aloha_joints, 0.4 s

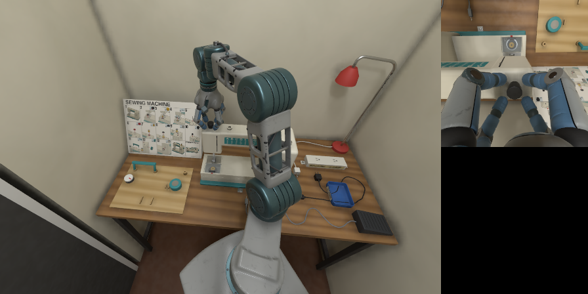R joints 43 -46 14 88 0 78 -11, 569 -97 1032, 0 0 -100, 98 22 0, 43, tips 0 -31 157, 31 0 157, 0 31 158, -31 0 157. Torso joints 561. Base. Head -26 47. Camera 12 129 1533, 61 -30 -74, -44 -90 0
[0.756, -0.801, 0.251, 1.529, 0.006, 1.360, -0.184, 0.27, 0.000, -0.031, 0.157, 0.031, 0.000, 0.157, 0.000, 0.031, 0.158, -0.031, 0.000, 0.157, 0.561, 0.000, 0.000, 0.000, -0.454, 0.826]

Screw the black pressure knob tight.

[0.812, -0.867, 0.278, 1.492, -0.006, 1.369, -1.031, 0.27, 0.000, -0.032, 0.157, 0.031, 0.000, 0.157, 0.000, 0.032, 0.157, -0.031, 0.000, 0.156, 0.561, 0.000, 0.000, 0.000, -0.455, 0.826]
